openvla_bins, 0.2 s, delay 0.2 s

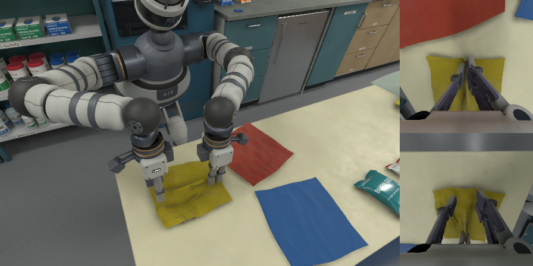R -107 138 567, -1 73 68, -41 -62 67, 42. L 40 124 639, -1 73 68, 37 64 -68, 4. Camera 1343, 1 -73 -68

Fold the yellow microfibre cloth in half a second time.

129 135 136 128 132 132 89 128 128 128 128 128 128 13
